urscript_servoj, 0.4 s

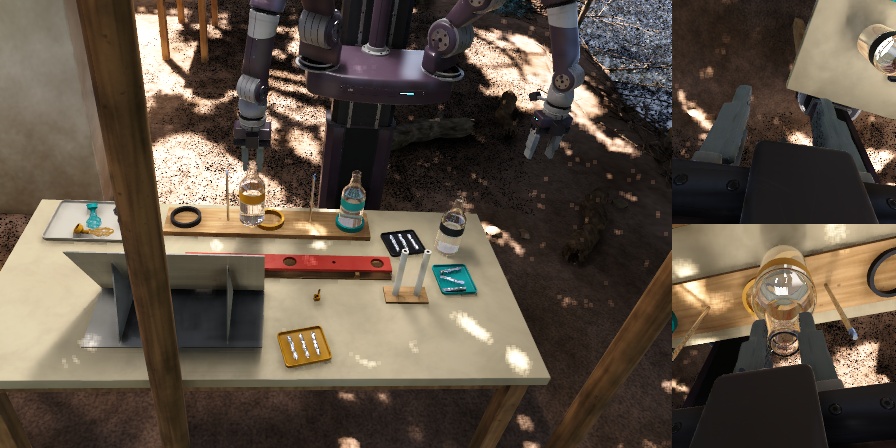R joints 33 22 44 99 1 15 -33, 335 -363 258, 0 0 -100, -1 -100 0, 27. L joints 43 28 15 110 -1 27 -35, 324 435 334, -1 0 -100, 13 -99 0, 55. Torso joints 870. Base. Camera 1590 -309 1071, -77 12 -62, 7 99 10
servoj([0.5727, 0.3861, 0.7622, 1.7270, 0.0192, 0.2627, -0.5821]) # right
rq_move(183) # right
servoj([0.7498, 0.4873, 0.2663, 1.9267, -0.0126, 0.4632, -0.6123]) # left
rq_move(106) # left
set_torso([0.870])
set_base([0.000, 0.000, 0.0000])

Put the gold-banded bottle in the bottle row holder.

servoj([0.5320, 0.2845, 0.9150, 1.8789, 0.0698, 0.0630, -0.5922]) # right
rq_move(254) # right
servoj([0.7492, 0.4924, 0.2583, 1.9301, -0.0128, 0.4630, -0.6120]) # left
set_base([0.000, 0.000, -0.0001])
